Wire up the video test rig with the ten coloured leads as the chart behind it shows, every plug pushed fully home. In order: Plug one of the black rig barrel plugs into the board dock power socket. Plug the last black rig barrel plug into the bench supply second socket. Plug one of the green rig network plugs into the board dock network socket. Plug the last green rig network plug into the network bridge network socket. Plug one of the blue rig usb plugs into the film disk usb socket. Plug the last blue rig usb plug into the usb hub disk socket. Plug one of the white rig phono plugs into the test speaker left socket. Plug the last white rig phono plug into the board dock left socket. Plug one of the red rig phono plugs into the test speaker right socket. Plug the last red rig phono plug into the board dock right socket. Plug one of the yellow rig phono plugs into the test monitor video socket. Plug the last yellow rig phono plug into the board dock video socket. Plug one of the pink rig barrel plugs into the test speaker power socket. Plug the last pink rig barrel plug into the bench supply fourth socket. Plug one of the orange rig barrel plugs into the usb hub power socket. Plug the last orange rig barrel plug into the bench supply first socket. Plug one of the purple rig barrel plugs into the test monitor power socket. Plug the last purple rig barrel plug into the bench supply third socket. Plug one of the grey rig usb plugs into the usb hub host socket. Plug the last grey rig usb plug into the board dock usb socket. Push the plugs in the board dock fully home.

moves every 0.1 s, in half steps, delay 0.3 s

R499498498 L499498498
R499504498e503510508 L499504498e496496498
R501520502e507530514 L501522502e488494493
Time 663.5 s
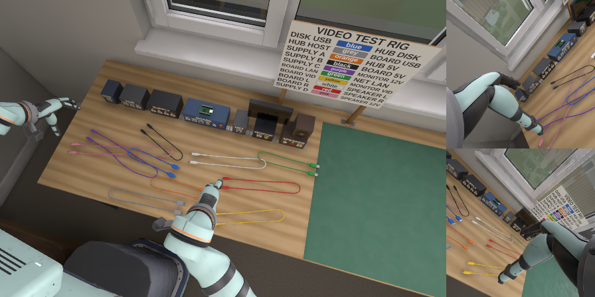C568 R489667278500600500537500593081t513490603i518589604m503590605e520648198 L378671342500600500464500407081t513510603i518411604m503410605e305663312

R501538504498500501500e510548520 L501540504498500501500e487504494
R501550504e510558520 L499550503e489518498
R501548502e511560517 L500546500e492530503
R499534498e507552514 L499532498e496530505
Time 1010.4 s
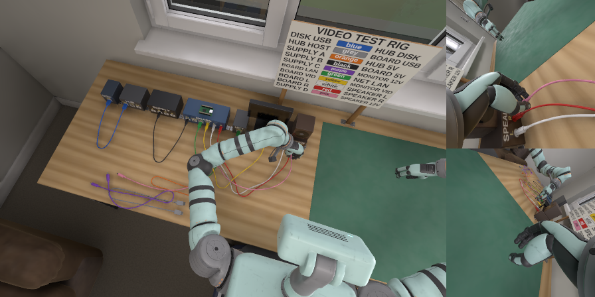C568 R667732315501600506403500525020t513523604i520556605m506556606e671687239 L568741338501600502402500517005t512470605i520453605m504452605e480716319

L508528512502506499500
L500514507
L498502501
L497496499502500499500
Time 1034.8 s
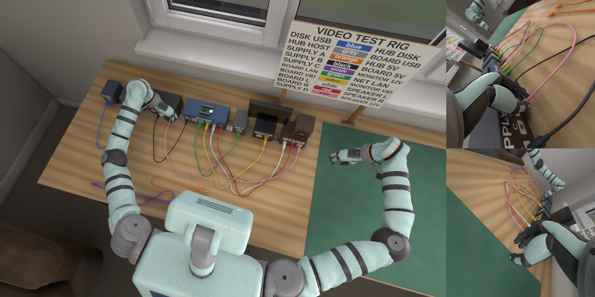C568 R608732329502600506403500526020t513523604i520556605m506556606e612687253 L438749385500600499403500526005t513470605i521454605m507452606e396720326

L500496512
L498498511
hold
L499496506m497513494
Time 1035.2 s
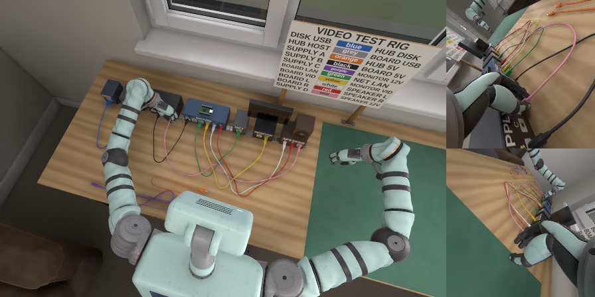C568 R608732329502600506403500526020t513523604i520556605m506556606e612687253 L438749386500600499404500526005t513470605i521454606m507451606e398719327

L502494503
L505496504
L505498504
L501500504
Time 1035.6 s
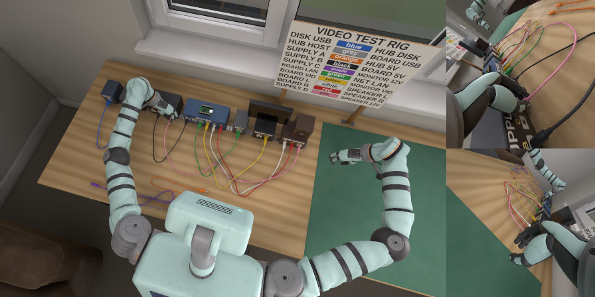C568 R608732329501600506403500526020t513523604i520556605m506556606e612687253 L438749387500600499404500526005t513469604i522453606m506450607e399718327

L497502507
L497498507
L497496507
L497496502
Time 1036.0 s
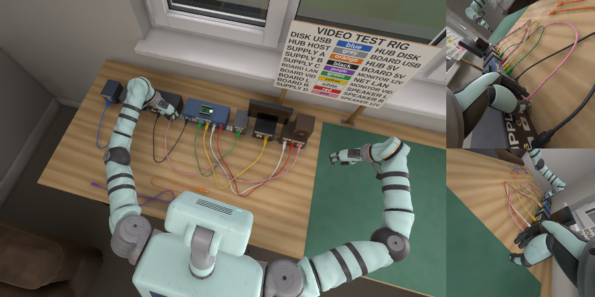C568 R608732329501600506403500526020t513523604i520556605m506556606e612687253 L438749387500600499404500526005t514469605i522453606m505450606e400719327

L497496495
hold
hold
hold
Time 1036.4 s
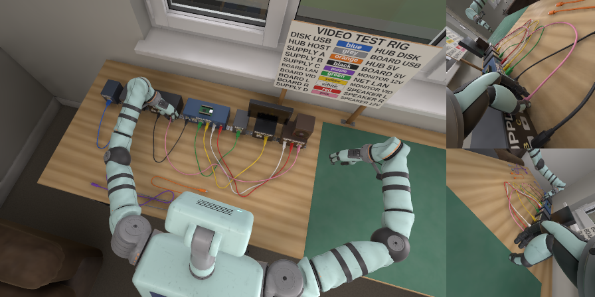C568 R608732329501600506403500526020t513523604i520556605m506556606e612687253 L438749387500600499404500527005t514469604i522452606m504450607e399719327

Lt501483493i497510496m500511494
Lt500493497i498503498m500504497
Lt499504499i499495499m501497498
Lt499508500i500492500m501494499
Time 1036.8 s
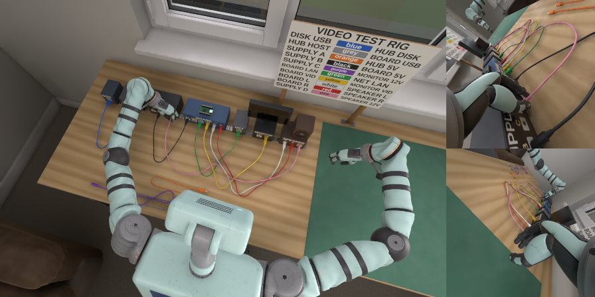C568 R608732329501600506403500526020t513523604i520556605m506556606e612687253 L438749387500600500404500526005t514469604i521453606m504450606e398719327

Lt499509500i499492499m501495499
Lm501496500
Lt500503500i499498500m500499500
hold
L498488494t500499500i500501500
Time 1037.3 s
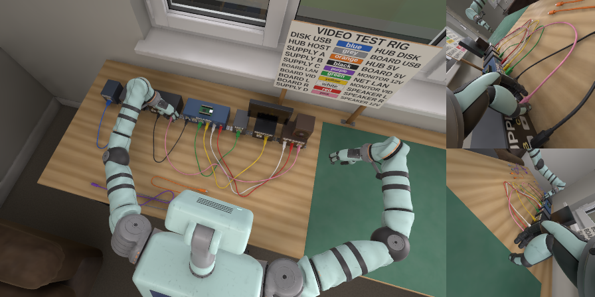C568 R608732329502600506403500526020t513523604i520556605m506556606e612687253 L438749387500600500403500526017t513475604i521446605m505445605e398719327

L497470492i500501500
L500454481502500499500
L503448465506500498500
L503452457508500497500
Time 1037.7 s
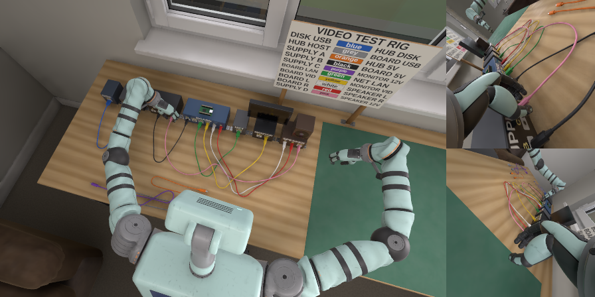C568 R608732329501600506403500526020t513523604i520556605m506556606e612687253 L438748386500600500403500526021t512477604i520444605m505444605e397717327

L504462459508500497500
L503476472
L501490487
L501496497499502498500
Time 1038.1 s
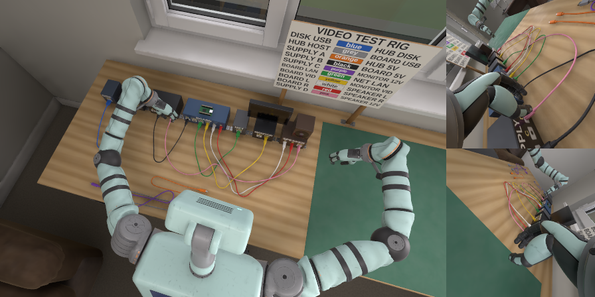C568 R608732329501600506403500526020t513523604i520556605m506556606e612687253 L439737380501600505403499526020t512477604i520444605m505444605e389716322

hold
hold
hold
hold
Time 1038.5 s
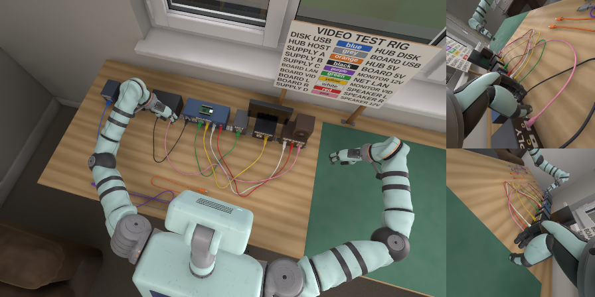C568 R608732329501600506403500526020t513523604i520556605m506556606e612687253 L439736377501600506404500527020t512477604i520444605m505444605e388716322

hold
L499482498
L499466498
L498454497
L499448496
L499452498
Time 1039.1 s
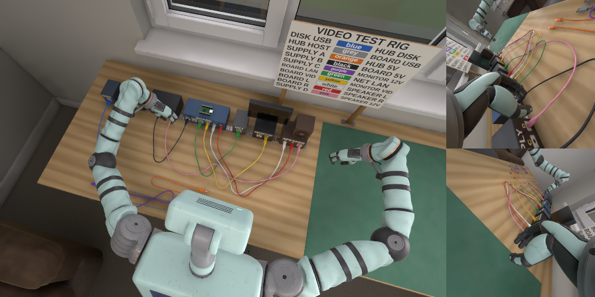C568 R608732329502600506403500526020t513523604i520556605m506556606e612687253 L439733378501600506404500527020t512477604i520444605m505444605e388714323

L499464498
L499480498
hold
hold
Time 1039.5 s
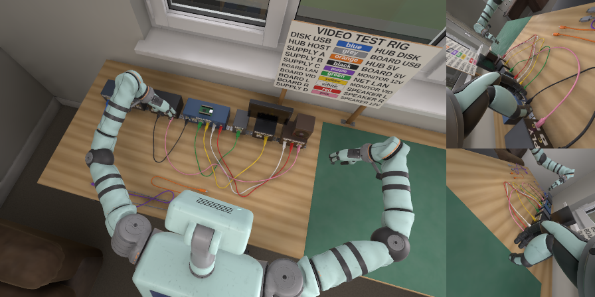C568 R608732329502600506403500526020t513523604i520556605m506556606e612687253 L439724377501600506404500527020t512477604i520444605m505444605e389708324

hold
hold
L502498499500496500500
L507500503501490502500
L513502506502486503500
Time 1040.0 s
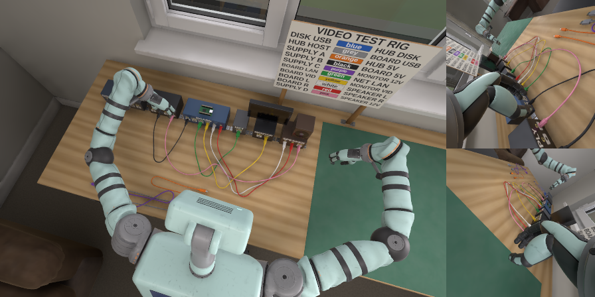C568 R608732329502600506403500526020t513523604i520556605m506556606e612687253 L439722378501600505404500527020t512477604i520444605m505444605e389707324

L517504508502480503500
L521506515504476502500e505498504
L526506521507472503500e504494502
L529508526511466502500e507498503
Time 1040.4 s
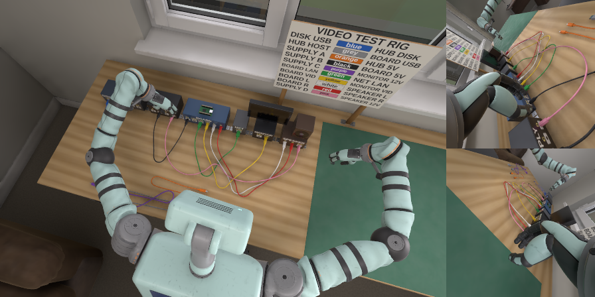C568 R608732329502600506403500526020t513523604i520556605m506556606e612687253 L442723379499600506401498516020t512477604i520444605m505444605e389708324

L535506532516464499500e506500501
L538506537523462495500e504500502
L542502542529464490500e504502502
L547496546535466487500e504500502
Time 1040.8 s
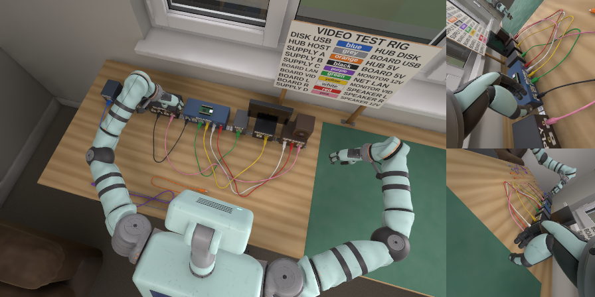C568 R608732329502600506403500526020t513523604i520556605m506556606e612687253 L449726386495599513400496491020t512477604i520444605m505444605e390707324

L555486543541472483500e504500502
L561476539548480475500e501502502
L566464528555492471500e500502500
L563452516560502471500e496504498
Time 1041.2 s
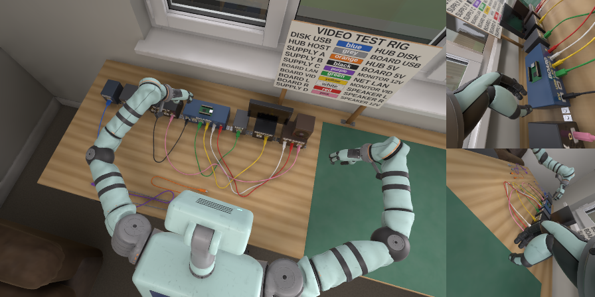C568 R608732329502600506403500526020t513523604i520556605m506556606e612687253 L459725397497593535406509467020t512477604i520444605m505444605e390706325

L545440507567510478500e491506494
L519434500573516488500e482510488
L501430490577520497500e475508483
L498432475578524506500e475512483
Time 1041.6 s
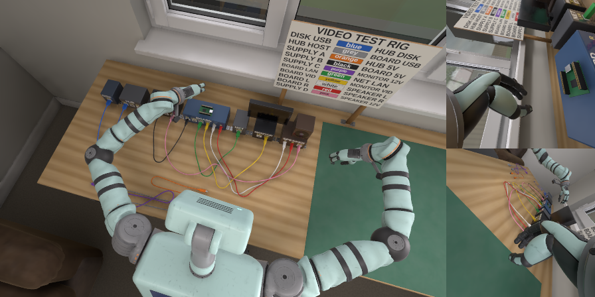C568 R608732329501600506403500526020t513523604i520556605m506556606e612687253 L472715403512568572411539477020t512477604i520444605m505444605e388706324

L503442457576528515500e476512482
L508454440575532520500e475508480
L515472424570538526500
L525494407563546531500e480504484
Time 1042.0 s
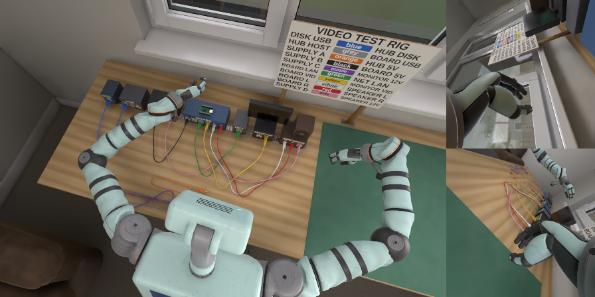C568 R608732329501600506403500526020t513523604i520556605m506556606e612687253 L474699399526520595409537517020t512477604i520444605m505444605e382707319

L552510378550562532500e495500496
L584524343522582533500e517490515
L593532320494594538500e541478533
L577538314477592549500e553468542
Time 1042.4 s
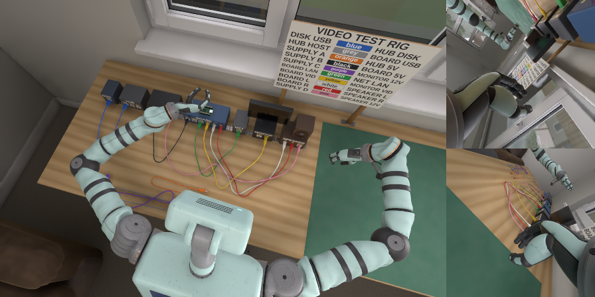C568 R608732329502600506403500526020t513523604i520556605m506556606e612687253 L483696377559487580419500559020t512477604i520444605m505444605e377707316

L541544325473584561500e558462541
L506550348475572571500e557458537
L479548373482558579500e556452530
L458544399491544582500e554454524
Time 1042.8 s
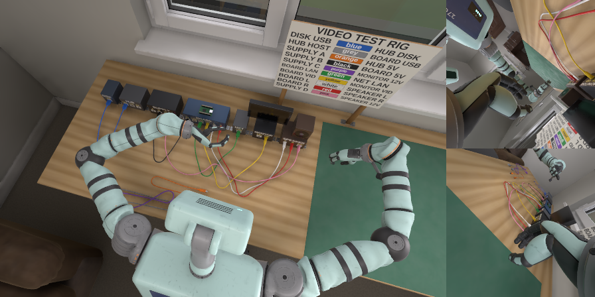C568 R608732329501600506403500526020t513523604i520556605m506556606e612687253 L500707337594522526475492597020t512477604i520444605m505444605e386700323

L444538422497534583500
L440528444501524578500
L439518461507516572500
L443508475510510567500
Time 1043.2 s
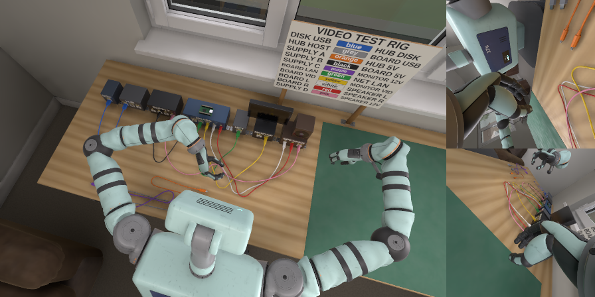C568 R608732329501600506403500526020t513523604i520556605m506556606e612687253 L492719313568573492512499599020t512477604i520444605m505444605e396690327

L447502485512506559500
L455496489511502550500
L464494492511500538500
L472494494509498528500
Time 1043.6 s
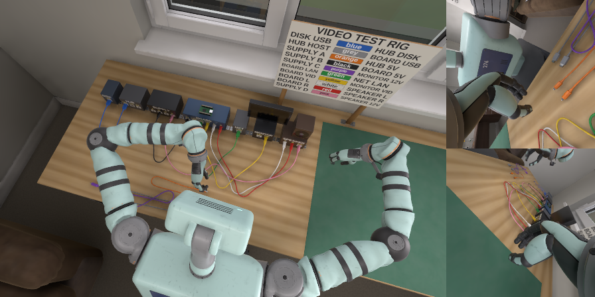C568 R608732329501600506403500526020t513523604i520556605m506556606e612687253 L478723307524597493520502598020t512477604i520444605m505444605e403681329

L481494496506498520500
hold
L496496498
hold
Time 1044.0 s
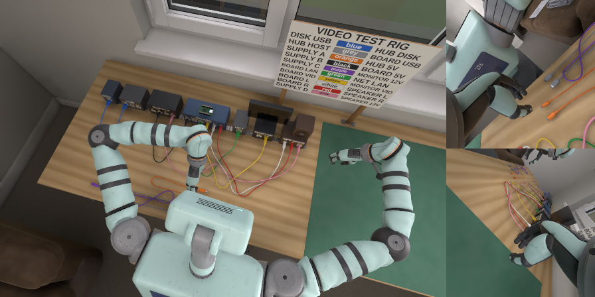C568 R608732329501600506403500526020t513523604i520556605m506556606e612687253 L471722306501600500519500598020t512477604i520444605m505444605e406676328

hold
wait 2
L501520497
L504544495501500502500
L507560496
